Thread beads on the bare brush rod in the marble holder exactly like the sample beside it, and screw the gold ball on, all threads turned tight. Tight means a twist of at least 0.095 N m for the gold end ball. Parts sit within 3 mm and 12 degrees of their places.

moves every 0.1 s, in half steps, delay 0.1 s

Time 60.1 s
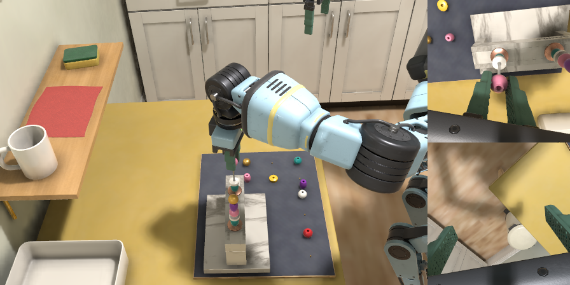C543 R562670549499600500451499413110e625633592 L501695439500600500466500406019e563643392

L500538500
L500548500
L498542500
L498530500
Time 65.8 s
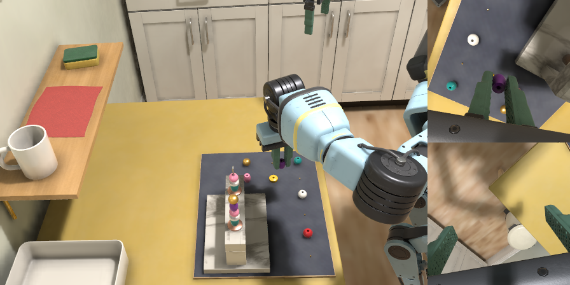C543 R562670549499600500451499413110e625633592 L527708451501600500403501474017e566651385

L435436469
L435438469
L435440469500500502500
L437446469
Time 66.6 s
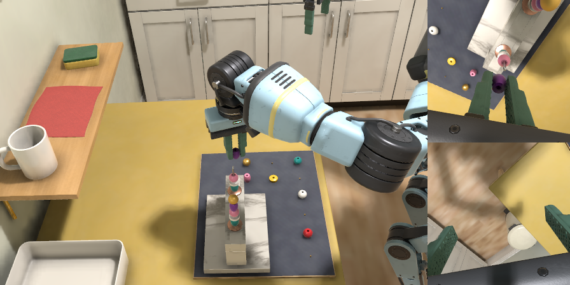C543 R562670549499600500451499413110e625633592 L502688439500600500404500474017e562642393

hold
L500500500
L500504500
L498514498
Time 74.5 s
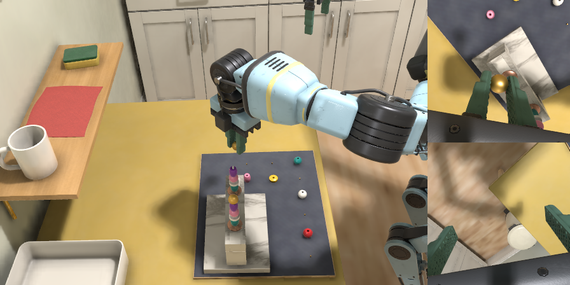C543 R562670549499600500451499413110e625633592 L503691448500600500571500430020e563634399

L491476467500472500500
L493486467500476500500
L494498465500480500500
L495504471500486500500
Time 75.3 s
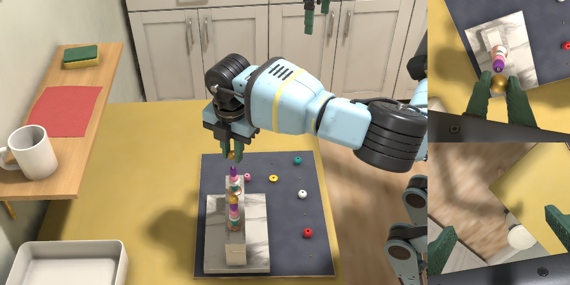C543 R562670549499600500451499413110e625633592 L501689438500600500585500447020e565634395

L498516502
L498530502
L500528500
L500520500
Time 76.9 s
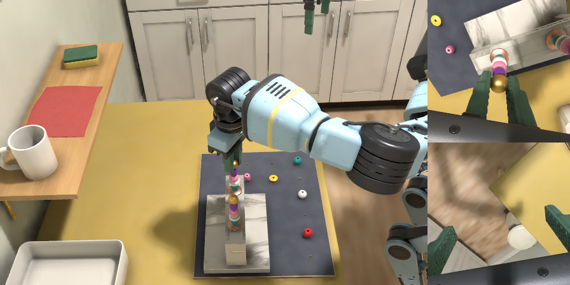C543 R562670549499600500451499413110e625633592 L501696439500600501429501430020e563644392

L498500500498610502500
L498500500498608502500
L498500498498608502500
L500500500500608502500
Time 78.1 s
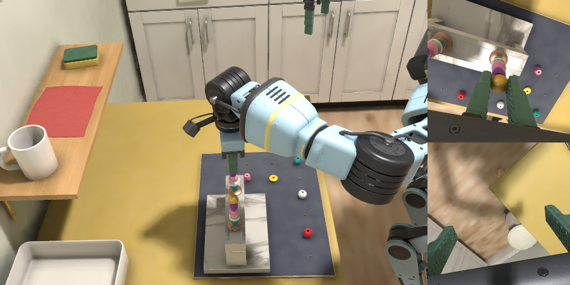C543 R562670549499600500451499413110e625633592 L501696439500600500516500599020e561649391

L500500500500562500500
L500500500500520500500
hold
L500500500500500500500
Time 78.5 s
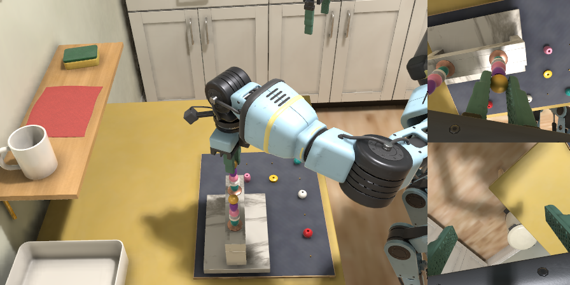C543 R562670549499600500451499413110e625633592 L501696439500600500542500591020e561650391

L500500500500500500511
hold
hold
hold
L500500500500494500500
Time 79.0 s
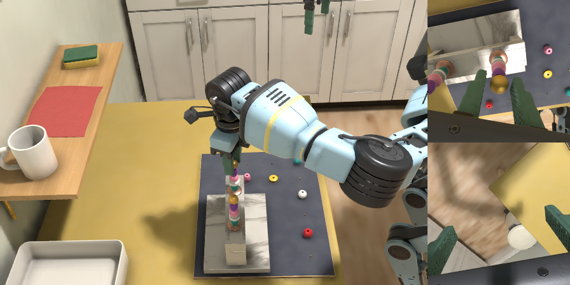C543 R562670549499600500451499413110e625633592 L501696439500600500542500591031e561650391

L500500500500454500500
L500500500500414498500
L500500500500396498500
L500500500500392498500
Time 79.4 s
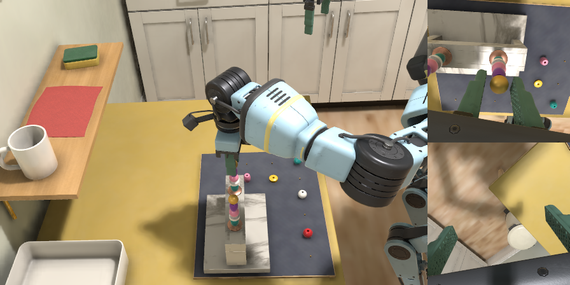C543 R562670549499600500451499413110e625633592 L501696438500600500499500600031e561648391

L500500500500392500500
L500500500500392500500
L500500500502392498500
L500500500502392498500e500500500
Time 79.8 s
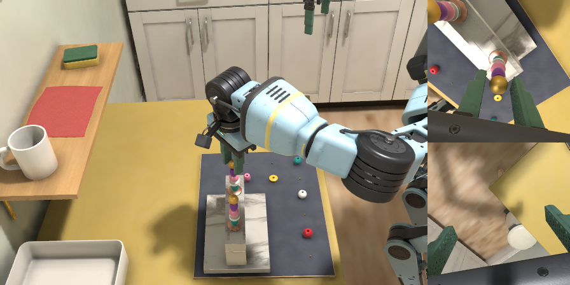C543 R562670549499600500451499413110e625633592 L501696439500600500426500567031e562647392

L500500500500392498500
L500500500500392498500
L500498500500392500500
L500500500500392500500
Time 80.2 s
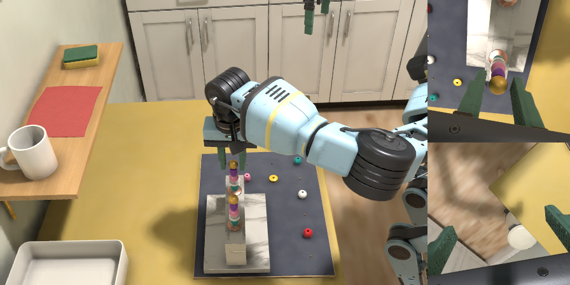C543 R562670549499600500451499413110e625633592 L501696439500600500400500490031e562645392

L500500500502392498500
L500500500502392498500
L500500500500392498500
L500500500500392498500
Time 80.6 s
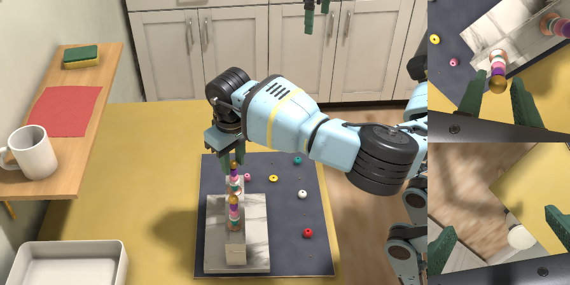C543 R562670549499600500451499413110e625633592 L501696439500600500440500420031e563643393

L500500500500392500500
L500500500502392500500e502494500
L500498500502392498500
L500500500502392498500
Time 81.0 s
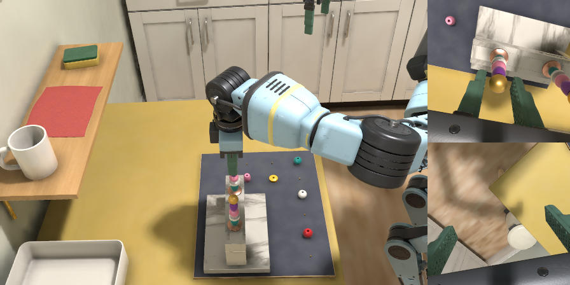C543 R562670549499600500451499413110e625633592 L501696439500600500518500402031e563641393

L500500500500392498500
L500500500500392498500
L498500500500392500500
L500500500502392500500
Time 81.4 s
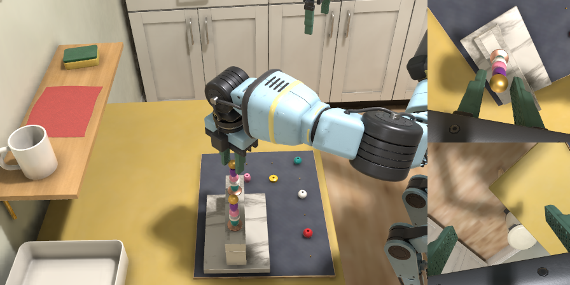C543 R562670549499600500451499413110e625633592 L501696439500600500585500447031e564637395

L500498500502392500500
L500498500500394498500
L500500500500394498500
L500500500502400500500
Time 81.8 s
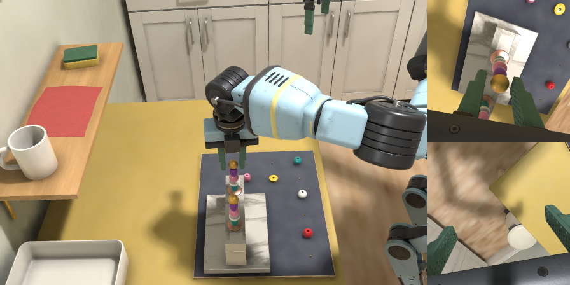C543 R562670549499600500451499413110e625633592 L501696439500600500597500526031e566632397

L500500500502438500500
L500500500500478500500
hold
L500500500500500500486
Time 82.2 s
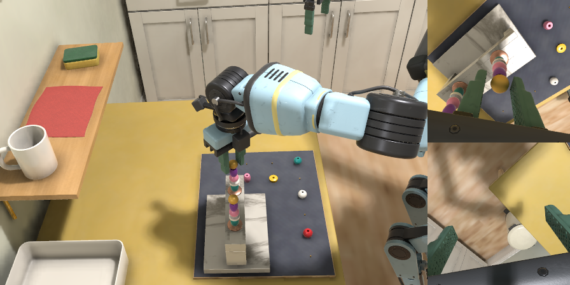C543 R562670549499600500451499413110e625633592 L501696439500600500580500561031e566631398

hold
hold
hold
L500500500500508500500
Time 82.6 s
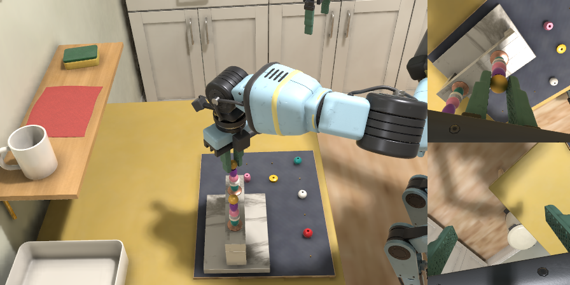C543 R562670549499600500451499413110e625633592 L501696439500600500580500561021e566631398

L500500500500546500500
L500500500498588500500
L500500500498606502500
L500500500500608502500
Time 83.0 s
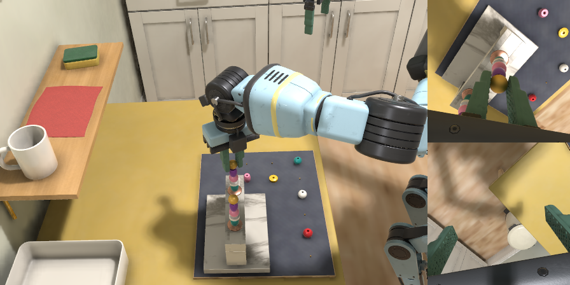C543 R562670549499600500451499413110e625633592 L501696439500600500598500519021e565634396

L500500500500608500500
L500500500498606500500
L500500500498608502500
L500502500500608502500
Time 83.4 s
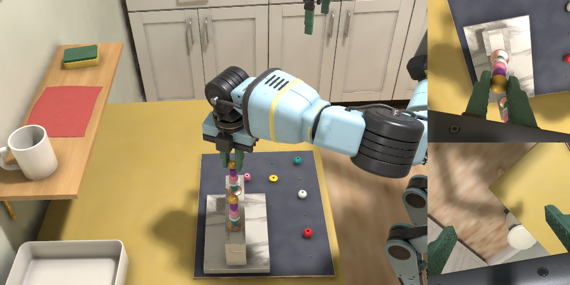C543 R562670549499600500451499413110e625633592 L501696439500600500581500441021e564638394

L500502500500608500500
L500502500498608500500
L500502500498608502500
L500502498498608502500
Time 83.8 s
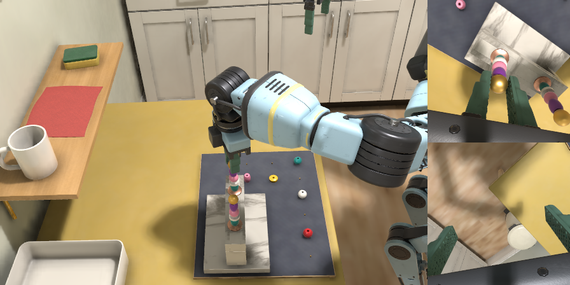C543 R562670549499600500451499413110e625633592 L501696439500600500511500401021e563642393

L500502498500608500500
L500502500500608500500
L500502500498608502500
L500502500498608502500
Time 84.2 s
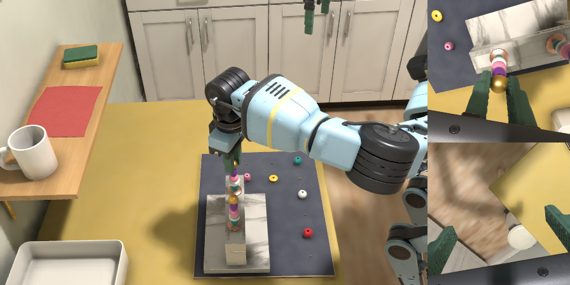C543 R562670549499600500451499413110e625633592 L501696439500600500435501424021e562644392

L500502500498608502500
L500500500500608502500
L500500500500608502500
L498502500500608502500
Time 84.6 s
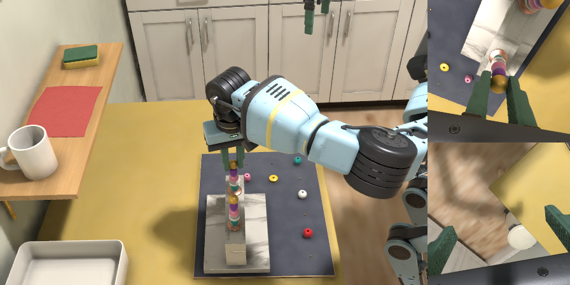C543 R562670549499600500451499413110e625633592 L501696439500600500400500497021e562646391

L498502500498608502500
L500502500498608502500
L500502500500608502500
L500502500500608500500
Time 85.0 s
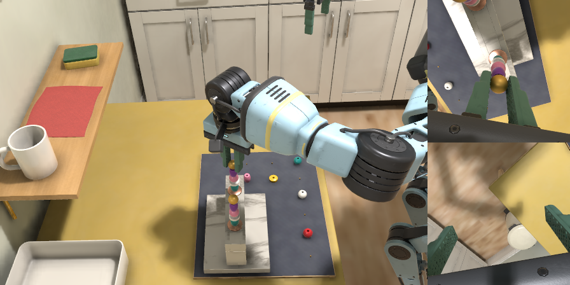C543 R562670549499600500451499413110e625633592 L501696439500600500430500572021e561647391

L500502500500608500500
L500502500500608502500
L500502500500608502500
L500502500500600502510
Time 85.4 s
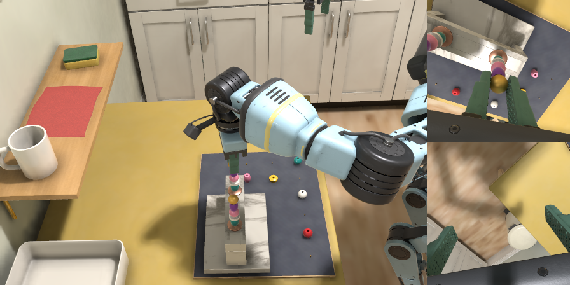C543 R562670549499600500451499413110e625633592 L501696439500600500505500600021e561649391

L498502500500562502500
L500500500500522500500
L500498500
hold
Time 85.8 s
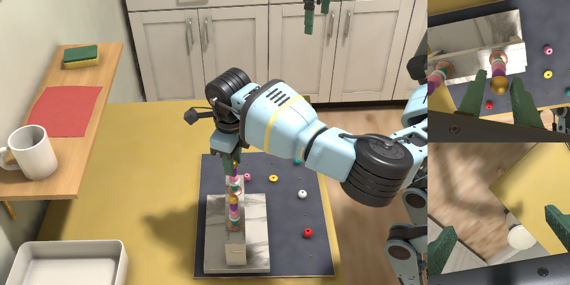C543 R562670549499600500451499413110e625633592 L501696438500600500543499590031e561649391

L500500500
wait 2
L500500500500454500500e498504500
L500500500500408500500
L500500500500392498500
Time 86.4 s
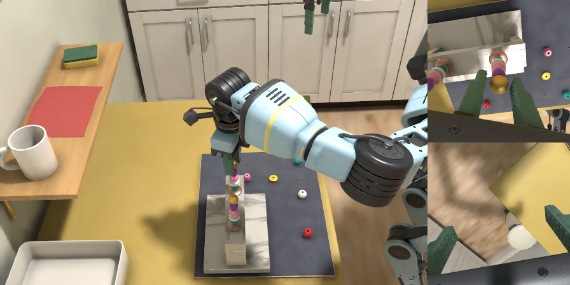C543 R562670549499600500451499413110e625633592 L501696439500600500519500598031e561649391

L500498500500392498500
L500500500500392498500
L500500500500392500500
L500500500500392500500
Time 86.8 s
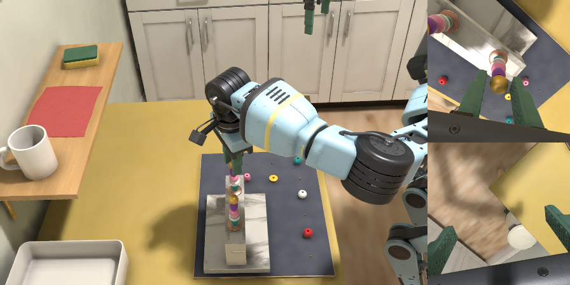C543 R562670549499600500451499413110e625633592 L501696438500600500441500581031e561647391

L500500500502392498500e500500500
L500500500502392498500
L500500500500392498500
L500500500500392498500
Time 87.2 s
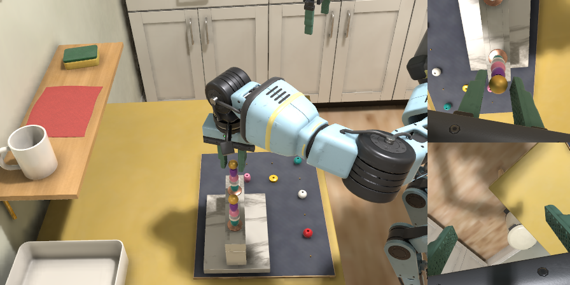C543 R562670549499600500451499413110e625633592 L501696438500600500401500511031e562646392

L500500500500392498500
L500500500500392500500
L500500500500392500500
L500500500502392498500
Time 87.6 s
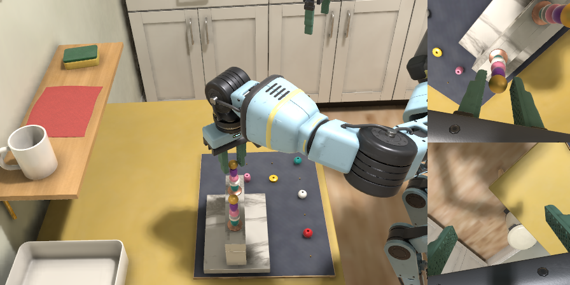C543 R562670549499600500451499413110e625633592 L501696439500600500425500434031e562644392

L500498500502392498500
L500500500500392498500
L500500500500392498500e502494502
L500498500502392500500
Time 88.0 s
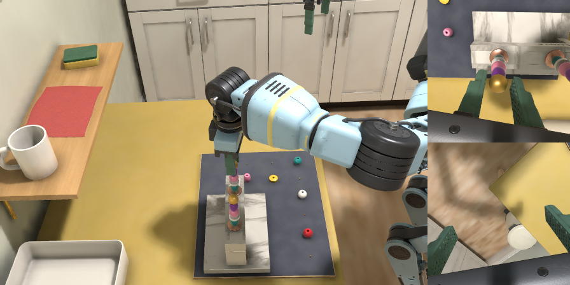C543 R562670549499600500451499413110e625633592 L501696439500600500497500400031e563641393

L500500498502392500500
L500500500500392498500
L500500500500392498500
L498500500502392500500
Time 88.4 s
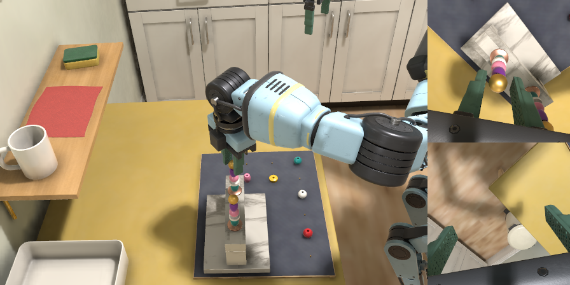C543 R562670549499600500451499413110e625633592 L501696439500600500572500431031e564638394

L500500500502392500500
L500500500500392498500
L500500500500392498500
L500500502502392500500
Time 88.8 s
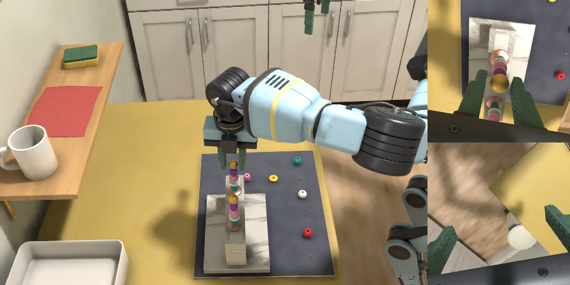C543 R562670549499600500451499413110e625633592 L501696438500600500600500506031e565634396

L500498500502400500500
L500498500500440498500
L500500500500480500500
hold
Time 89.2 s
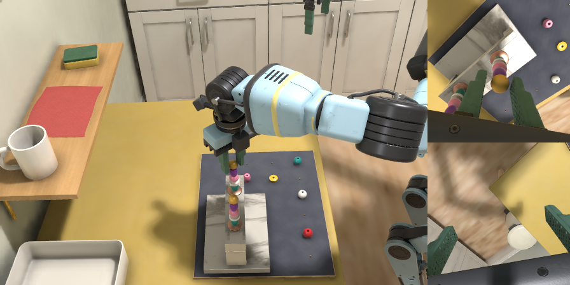C543 R562670549499600500451499413110e625633592 L501696439500600500580500560031e566632398

L500500500500500500486
L500500500
hold
hold
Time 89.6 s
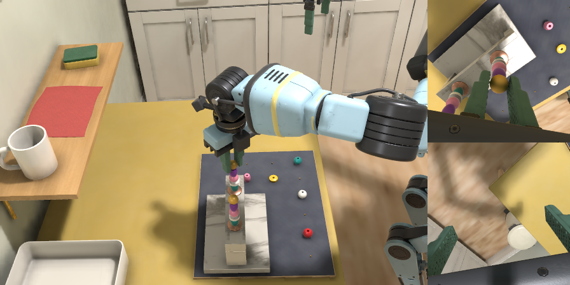C543 R562670549499600500451499413110e625633592 L501696439500600500580500560021e566632398

L500500500500508500500
L500500500500546500500
L500500500498586500500
L500500500498604502500
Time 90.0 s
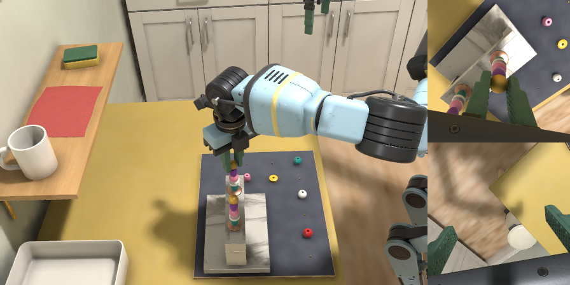C543 R562670549499600500451499413110e625633592 L501696439500600500592500539020e565634397

L500500500500608502500
L500500500500608500500
L500500500500608500500
L500500500500608502500
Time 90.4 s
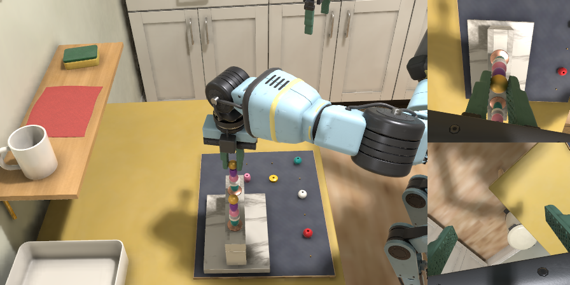C543 R562670549499600500451499413110e625633592 L501696439500600500591500459020e564638394

L500502500500608502500
L500502500498608502500
L500502500498608502500
L500502500498608500500
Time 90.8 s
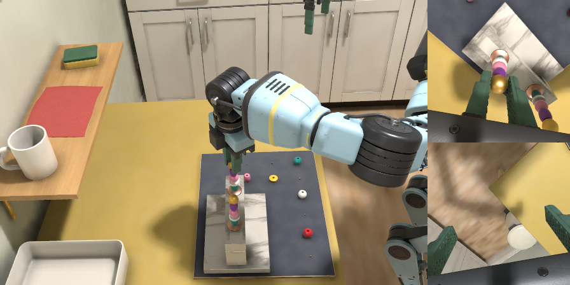C543 R562670549499600500451499413110e625633592 L501696439500600500532500405020e563641393

L500500498498608500500
L500500498500608502500
L500502500498608502500
L500502500498608502500
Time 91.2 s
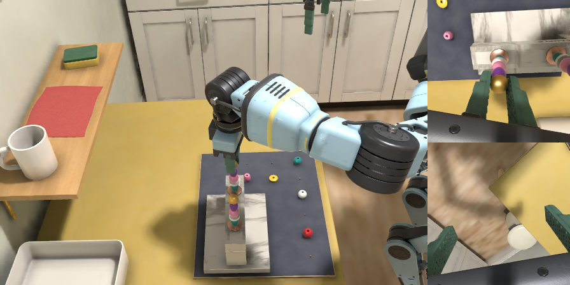C543 R562670549499600500451499413110e625633592 L501696439500600501452501412020e562644392

L498502500498608502500
L498502500498608502500
L500502498500608502500
L500502498500608502500
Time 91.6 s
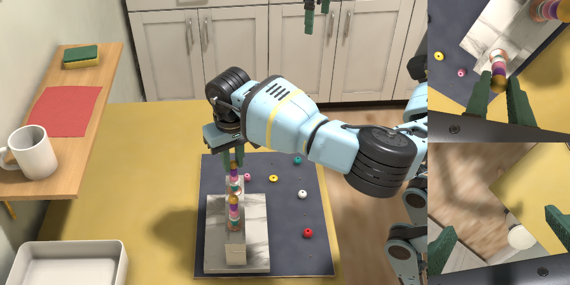C543 R562670549499600500451499413110e625633592 L501696439500600500403500477020e562646392

L498502500498608502500
L498502500498608502500
L500502500500608502500
L500502500500608502500
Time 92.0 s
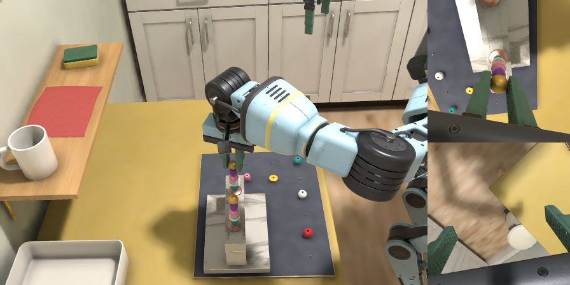C543 R562670549499600500451499413110e625633592 L501696438500600500417500556020e561647391

L500502500500608502500
L500502500500608502500
L500502500500608502500
L500502500498608502500
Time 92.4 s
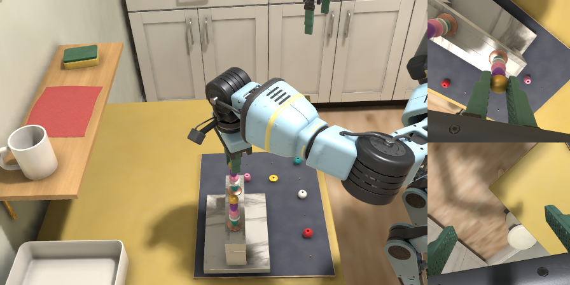C543 R562670549499600500451499413110e625633592 L501696438500600500485500599020e561649391

L500502500498600502510e496512500
L498502500500562500500
L498500500500522500500
hold
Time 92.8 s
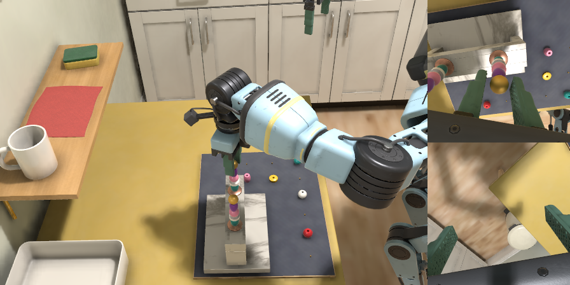C543 R562670549499600500451499413110e624633592 L501697438500600500542500591030e561650391

hold
hold
L500500500500454500500
L500500500500408498500
